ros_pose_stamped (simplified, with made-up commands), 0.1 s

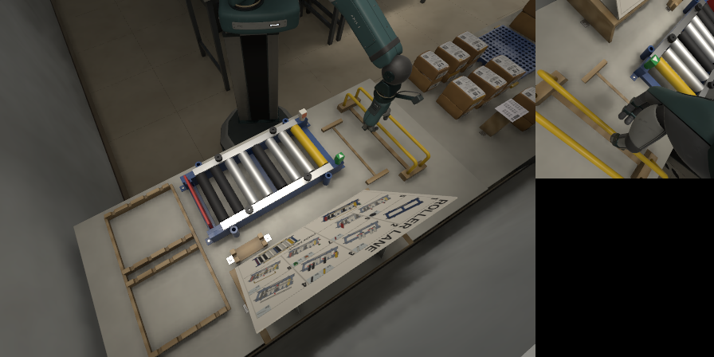R 542 462 138, -29 53 -80, 38 -70 -60, 29, tips 15 25 124, 21 69 126, 4 69 125. Base. Camera 1121 65 902, -44 -1 -90, 3 100 -3
pose: {position: {x: 0.5420, y: 0.4616, z: 0.1380}, orientation: {x: -0.919, y: -0.236, z: 0.078, w: 0.308}}
gripper: {position: 0.0292}
thumb: {thumb_x: 0.0152, thumb_y: 0.0248, thumb_z: 0.1238}
index: {index_x: 0.0212, index_y: 0.0690, index_z: 0.1258}
middle: {middle_x: 0.0039, middle_y: 0.0691, middle_z: 0.1252}
base: {forward: 0.0000, left: 0.0000, turn_left: 0.000}

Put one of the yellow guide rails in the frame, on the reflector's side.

pose: {position: {x: 0.5406, y: 0.4630, z: 0.1341}, orientation: {x: -0.918, y: -0.238, z: 0.078, w: 0.307}}
gripper: {position: 0.0294}
thumb: {thumb_x: 0.0153, thumb_y: 0.0246, thumb_z: 0.1239}
index: {index_x: 0.0213, index_y: 0.0689, index_z: 0.1258}
middle: {middle_x: 0.0039, middle_y: 0.0690, middle_z: 0.1253}
